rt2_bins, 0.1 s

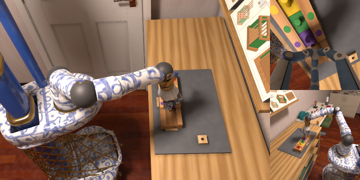R 516 -213 100, 18 0 -98, 25 -97 5, 13, tips 0 -14 145, 12 7 145, -14 7 145. Base. Camera 203 -817 1093, 14 59 -79, 95 -31 -6

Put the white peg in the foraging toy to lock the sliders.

0 128 129 126 127 128 128 255 128 128 128 128 128 128 128 128 128 128 128 128
